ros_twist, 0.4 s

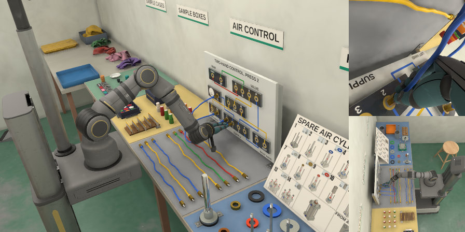R 617 2 85, 99 -3 -11, -1 94 -34, 0, tips 14 34 105, 19 47 107, 3 40 104. Base. Camera -78 -1129 881, 33 82 -48, 89 -43 -12

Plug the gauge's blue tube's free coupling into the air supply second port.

twist: {linear: {x: 0.000, y: -0.002, z: 0.002}, angular: {x: 0.00, y: 0.01, z: 0.00}}
gripper: {position: 0.000}
thumb: {thumb_x: 0.000, thumb_y: 0.000, thumb_z: 0.000}
index: {index_x: 0.000, index_y: 0.000, index_z: 0.000}
middle: {middle_x: 0.000, middle_y: 0.000, middle_z: 0.000}
cmd_vel: {linear: {x: 0.000, y: 0.000}, angular: {z: 0.000}}
